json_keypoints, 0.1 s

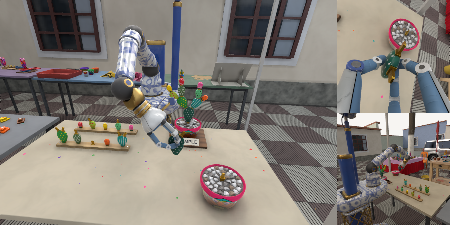R 654 192 172, 8 70 -71, 99 -12 0, 12, tips 0 -24 147, 7 5 143, -6 6 143. Base. Camera 1136 202 506, -91 -7 -41, -8 100 2
{"arm": {"points": [644.2, 108.9, 257.6, 638.6, 194.3, 171.9, 669.9, 190.5, 171.9], "thumb": [0.0, -24.4, 146.7], "index": [7.0, 5.5, 143.3], "middle": [-5.6, 5.6, 143.3]}, "base": [0.0, 0.0, 0.000]}

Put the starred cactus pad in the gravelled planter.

{"arm": {"points": [660.9, 159.4, 265.4, 659.6, 244.3, 179.5, 687.9, 240.3, 179.8], "thumb": [0.0, 6.6, 128.7], "index": [0.5, -15.2, 133.1], "middle": [1.1, -15.2, 133.1]}, "base": [0.2, 0.1, 0.000]}
